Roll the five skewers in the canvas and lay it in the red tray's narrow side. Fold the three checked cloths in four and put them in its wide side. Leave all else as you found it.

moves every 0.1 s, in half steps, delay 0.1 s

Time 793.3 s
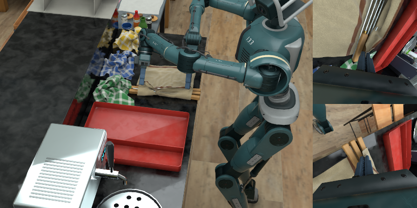C542 R534829641491577437475437427003e554774749 L483829647491577436507437423002e531775621

L500500500
hold
hold
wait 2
R498500499499500502510 L501500498500500500510
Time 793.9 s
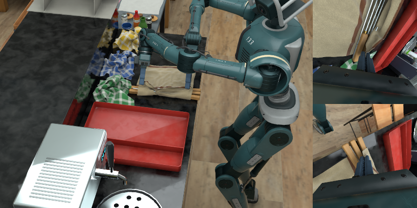C542 R534829641491577437475437427003e554774749 L483829647491577437507437423002e531775621

R498500496499500502507 L499498497500500500508
R501498496 L501496496e498490499
R498496496500500500505e498492496 L501496496500500500505e499486497
R498496496 L501496496e498488499
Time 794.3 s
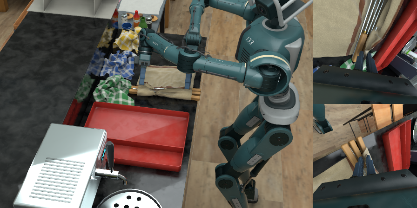C542 R534828640490577436475436427010e554775749 L483828646490577437507437423010e531774621

R499496497 L499496497e499494497
R501490503 L502492504
R500482507 L502486511
R503478514 L504480519
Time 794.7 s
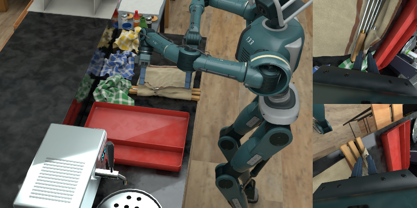C542 R534827640490577436475436427015e554773748 L483827646490577437507437423015e531772620

R505476518498500499503 L504476522500500500503
R504478519 L504476519
R504484522503498499505 L503480514501500498500
R504492529513496499500 L505486506509502497500e497482486
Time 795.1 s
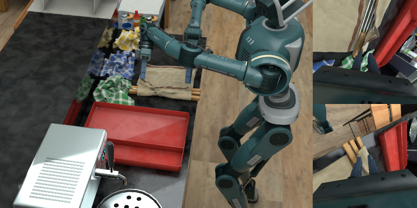C542 R535822644490576436475436427018e556771752 L484822650491577437507437423018e532771624

R508496534521496497500 L508492498521506495503e488464458
R512500539526496498500 L516494491524506492500e488462436
R515500549527496496504 L523496487524506492500e488464432
R518500556527496496500 L531496487526506494500
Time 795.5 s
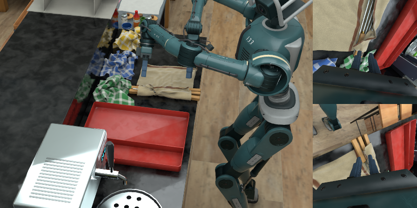C542 R536821651493584447477447419021e557766754 L486820651491584447502447415021e531765617

R518500558526494498500 L536496483526506494504
R519502557526494498500 L538496480526506491500
R520502560527494496505e515470510 L538496480526506491500
R520502560527496496500 L538496480524506492500
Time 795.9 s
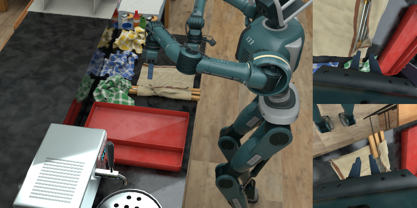C542 R540821664496593464480464409025e560761757 L493819647493593465495465407025e529761599

R521500555527496496500 L538496480524506492503
R518500551527494496500 L536496483524506492500
R515500549527494499504 L532496485524506492500
R512500539527496499500 L527498489524506492500
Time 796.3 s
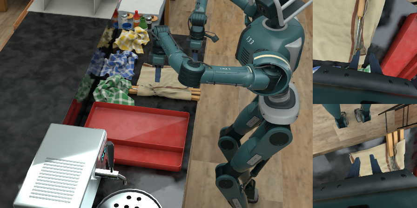C542 R544821676499599483483483403030e563755758 L501818643496599484490483402028e531761582

R510500531524496497500 L520498492524504492500
R505500518517498497500
L503500499504502498503
R501500503500500500500
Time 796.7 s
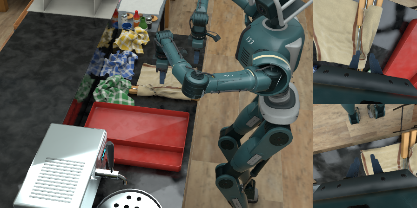C542 R546821683500600500486500401034e563752756 L506817641499600500486500401028e534764572

hold
hold
hold
R498502499 L494502513501498503500e498494511
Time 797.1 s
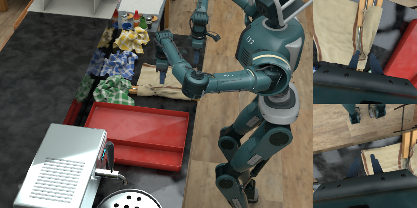C542 R546821684500600500486500401034e563752756 L506817641500600500486500401031e534764572

R498504499 L488506528501496503500e493490529
R497506501 L484508542501496503500e489500538
R496506502 L481508550499496504500e486504549
R494506501 L478510557499494504500e487504554
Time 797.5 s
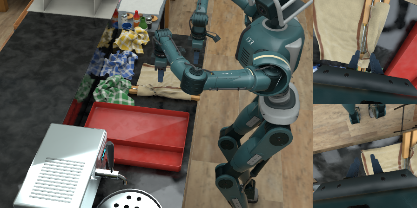C542 R546822684500600500486500401034e563753756 L503818647498600500488500401031e532764577

R494506501 L476510564501494506500e488504560
R494508501 L474512567501496506500e490504568
R494508501 L472514570501496506500
R494508501 L473514571501496506500
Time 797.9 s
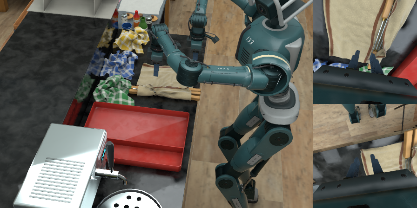C542 R544823684500600500486500401034e562753756 L498820660495600500492500400031e529764591

R494508501 L473512571501496506500
R494508501 L473510569501496506500
R494506501 L474510567501496506500
R496506502 L476510561502496504500
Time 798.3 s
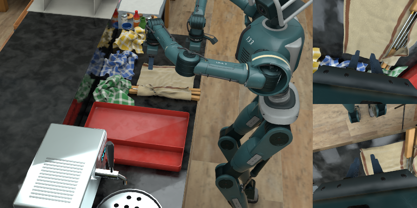C542 R543825684500600500486500401034e562754756 L492823676492600500495499400031e529767608

R496506502 L478508553502496504500
R497506501 L481506543501496506500
R497504501 L486504531501496506500
L493502517
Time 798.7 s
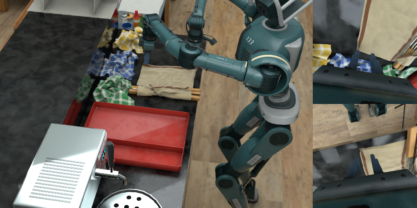C542 R542826684500600500486500401034e561755756 L487825687489599500498500400031e532770623

hold
hold
L500500500
R500500500500500500497
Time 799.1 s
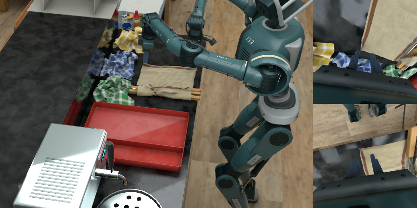C542 R542827684500600500486500401034e561755756 L486826689488599500499500400031e533770626

R502506501 L499506502
R502512504500502500500 L499512504500500500497
R503516507500504500500e502500501 L498518506
R502520508500504500496 L499520509500500500497
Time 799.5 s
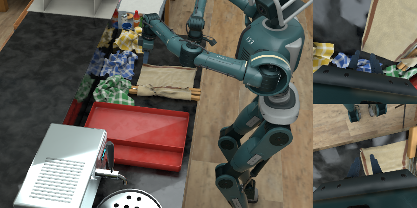C542 R542828685500600500485500401031e561756756 L486827690488599500499500400029e533771627

R502522508500504500500 L499522509
R504524508 L500524507
R503522507500502500500 L499522504
R501518503500504500500 L499520504
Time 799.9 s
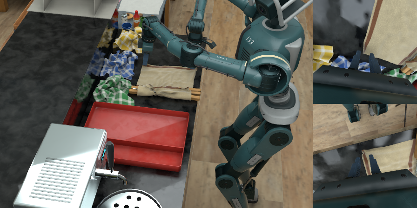C542 R543833687500600500482500402027e562758757 L486832692488599500499500400026e534774629

R500516500 L499516502e502502504
R500514500500500500497 L500514500499500502497
R500512500 L500510500500500500497
R500508500 L500508500
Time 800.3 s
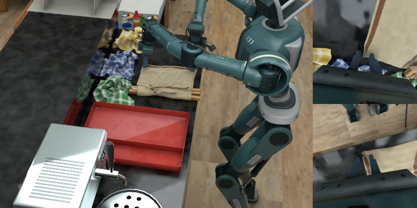C542 R543836687500600500481500402026e561759757 L486835692488599500499500400026e534775630

R500504500 L498504499
L500502500
hold
hold
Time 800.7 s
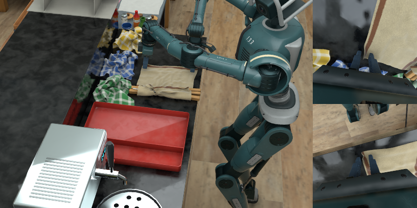C542 R543837687500600500481500402024e561760757 L486837692488599500499500400023e534776630

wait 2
R498502499500500500496 L499500497500500500496
R498502496
R499502494500500500495 L499500494500500500495
R499502494500500500495 L499500494
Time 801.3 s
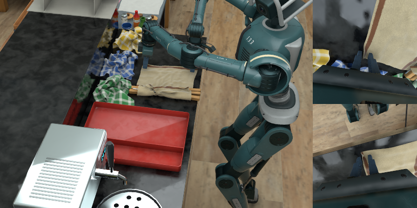C542 R543837686500600500481500402017e561760757 L486837692488599500499500400015e534776630

R499502494500500500495 L499500494500500500495
R501502496500500500496 L501500496
R499502497500500500497 L501500496500500500497
R499502497500500500497
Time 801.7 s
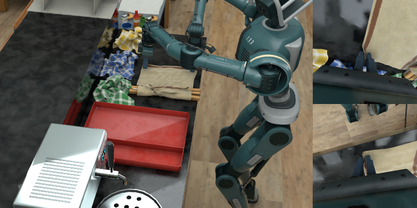C542 R543837685500600500481500402009e560760756 L486837690488599500499500400006e533776628

R499502497
R499502497500500500497
hold
R500502500 L500500500500500500497
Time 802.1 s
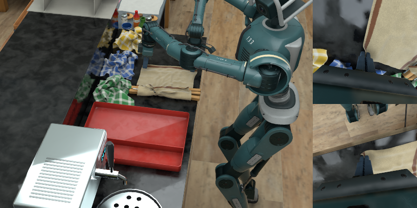C542 R543837685500600500481500402002e560760755 L486837690488599500499500400004e533776628

hold
L499500497
hold
hold
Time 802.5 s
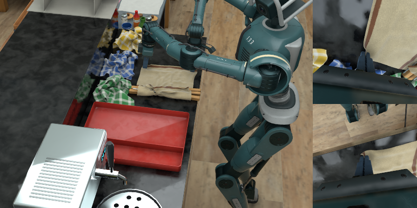C542 R543837685500600500481500402002e560760755 L486837690488599500499500400002e533775627

L499502502500500500505
hold
hold
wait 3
R501490496 L499490497499502502500
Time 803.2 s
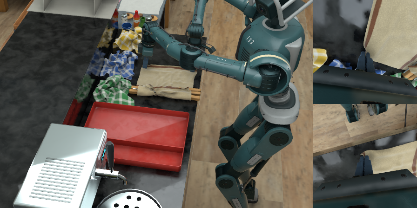C542 R543837685500600500481500402002e560760755 L485837690488599500499500400002e533776627

R500478493497496501500 L499476494498504503500
R500466490 L498466489496504502500
R500460490497496501500 L498460489497504501500
R498456489497494501500 L496456488497504501500
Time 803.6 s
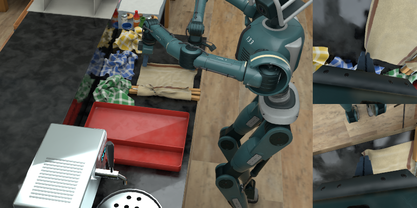C542 R543833684500600498483498402002e560758755 L485833689486599499497498400002e533773626

R497458486 L496458485497504501500
R498458484500498500500e501476488 L497458483
R498460482e500472483 L498458482e500470476
R496460478503500499500 L497460476503500499500
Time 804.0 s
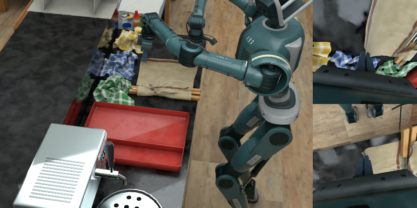C542 R542824681500600497486497401002e561754754 L485823686486599498494497400002e532768623

R497460476 L497460476
R496464473503500499500 L495462472503500499500
R495466472503500499500 L496464471503500499500
R495468468503500499500 L495466468504500498500
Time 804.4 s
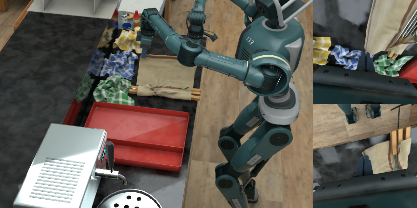C542 R542815676500600499486499401002e559749749 L484814680486599500494499400002e531763616

R494470467506500499500 L495468465504500498500
R493472464506500499500 L494472462504500501500
R494474462506500499500 L494474459504500501500
R494478459 L494478459504500498500
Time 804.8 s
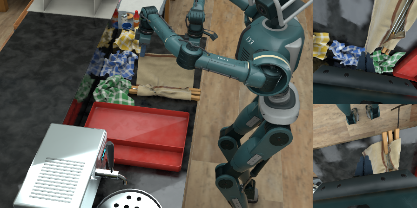C542 R540808668501600502486502401002e557745740 L483807673486599503494502400002e530760608

R494482459503500499500 L494482459504500498500
R492486458506500499500 L493486457506500499500e501490452
R493490457507500500500 L493490454508500498500
R493494454507500500500 L491492453508500498500
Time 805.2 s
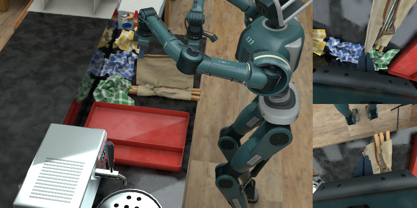C542 R539804659501600506486506401002e554743729 L482803663487599507494506400002e530758598

R493494457508500498500e494490441 L492494456507500497500
R493494464508500498500 L494496462507500497500
R495496472507500500500 L496496471506500499500
R498500484 L497498483504500501500
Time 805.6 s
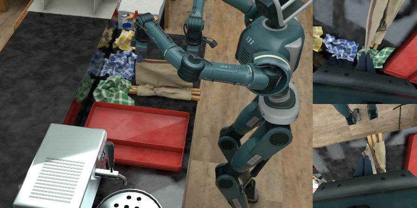C542 R538802650502599512486512402002e553741717 L480801654488598513494512401002e531759587

hold
R499500502
hold
L500500500
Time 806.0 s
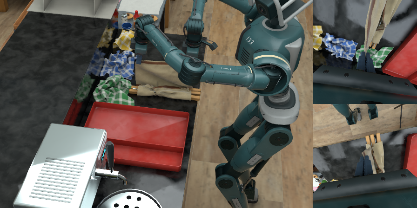C542 R538802648502599514486514402002e553741714 L480801652488598515494514401002e531759584

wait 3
L501500503
R501500503 L499500504 B500502500
R502500508 L500500507 B500504500
R500500510 L502500508 B500505500
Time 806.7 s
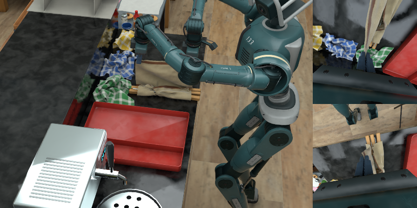C542 R538802648502599514486514402002e553741714 L480801652488598514494514401002e531759585

R502500511 L502500511 B500506500
R503500517 L503500517 B500508500
R502500518 L504500519 B500510500
R504500519 L504500519 B500511501
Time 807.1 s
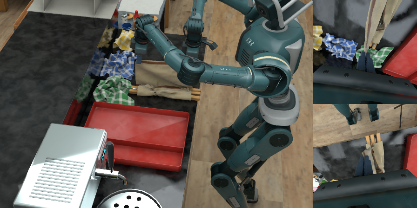C542 R537802648502599513486514402002e553741714 L480801652488598514494514401002e530759584

R504500522 L503500521 B500511501
R505500525 L504500527 B500512500
R504500527 L504500529 B500513500
R505500528501500498500 L505500528 B500515500
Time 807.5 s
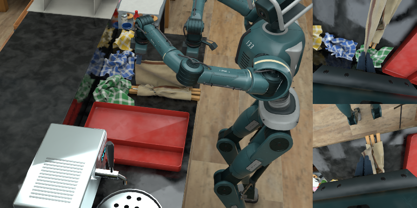C542 R538802648502599513486514402002e553741714 L480801652488598514495514401002e529759583

R504500529 L505500528 B500515501
R504500529 L504500529 B500516501
R505500532e511494530 L505500532 B500516500
R505500532 L505500532e503492528 B500516500
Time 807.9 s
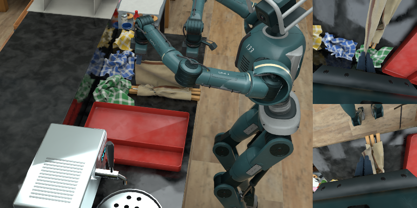C542 R537802648502599514486514402002e553741713 L480801651488598514495514401002e528759582

R506498531 L505498532 B500516501
R506500531 L505498532 B500516501
R505500532 L506500531 B500516500
R505500532 L506500531 B500516500
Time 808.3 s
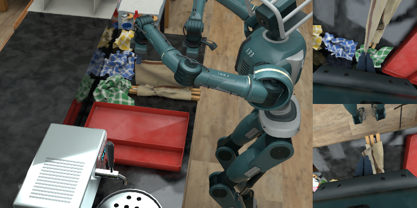C542 R537802647502599514486514402002e554740713 L479801651488598514495514401002e527758581

R506500531 L506500531 B500516500
R505500528 L503500528 B500515501
R504500527 L503500528 B500514501
R504500527 L504500527 B500513500
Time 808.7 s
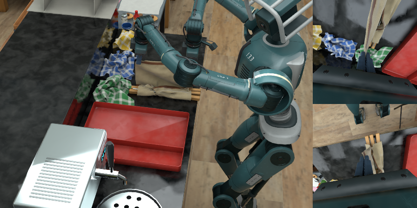C542 R537802647502599514486514402002e555741712 L479801651488598514495514401002e527758581

R503500524 L503500524 B500512500
R504500522 L504500522 B499511500
R504500519 L504500519 B499510500
R503500517 L503500517 B500508500
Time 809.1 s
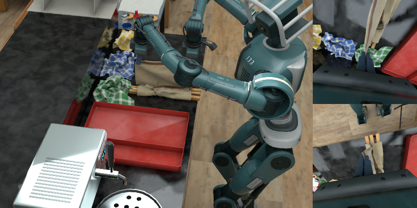C542 R537802647502599514486514402002e556742712 L479801651488598514495514401002e527759581

R503500514 L503500514 B501507501
R500500510 L501500513 B500506501
R500500507 L500500507 B500504500
R502500504 L502500504 B500503500
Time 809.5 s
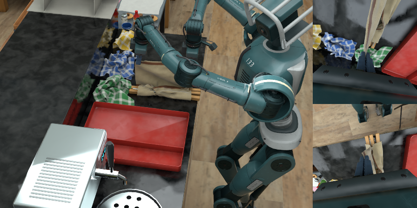C542 R537802647502599514486514402002e557742711 L479801650488598514495514401002e527759581

hold
R499500502 L499500502
hold
hold
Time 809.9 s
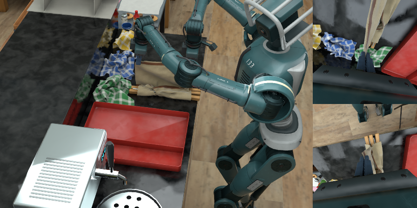C542 R537802647502599514487514402002e557742711 L479801650488598514495514401002e527759581

hold
hold
hold
R498500492503500499500 L498500492503500499500
R498500482506500499500 L498502482506500499500
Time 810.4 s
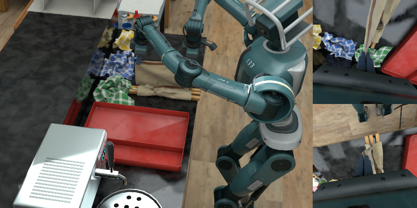C542 R537802647502599514486514402002e557742711 L479801650488598515495514401002e528759581

R497502472508500498500 L499502470508500498500
R497502469508500498500 L499502466508502498500
R495502468507502500500 L498502464508502498500
R495504465507502500500 L495502465508500498500
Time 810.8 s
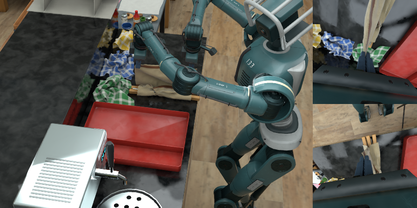C542 R537802640503598520486520403002e554741704 L479801644489597520495520402002e525760572

R495508465508500498500 L495506465509500497500
R495512468510500500500 L495512465509500497500
R494518467510500500500 L495520465509500497500
R494522467510500500500 L495524465511500498500
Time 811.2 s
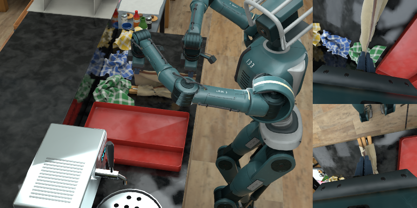C542 R536805633504596527486527405002e550741693 L478803636490596527495527404002e524763560

R494526469511500498500 L495528468511500498500
R496526471511500498500 L494528469511500498500e502518455
R496526473508500498500 L495528472508500498500
R495528475508500498500 L496530473508500498500
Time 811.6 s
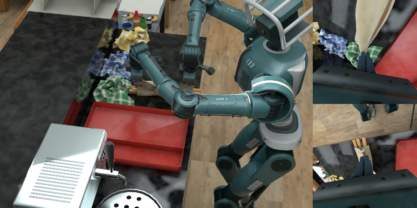C542 R535810626505594534486535407002e547743681 L477809629491593535496535406002e524768550

R496532478508500498500 L497532476508500498500
R496532478508500498500 L494532477508500498500
R496532481508500498500e496514459 L496534481510500500500
R497532483508498498500 L497534483511500498500
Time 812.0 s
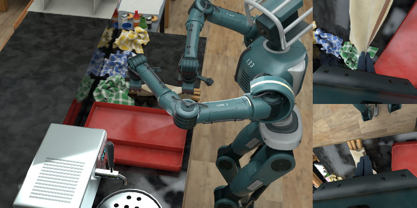C542 R534817621506591540487541410002e544747672 L476816623492591541496541409002e525773542

R499530487507498500500 L497532486508500498500
R498530492507500500500 L498530489506500499500
R497530493 L498530492506500499500
R498528492506500499500 L500530493506500499500
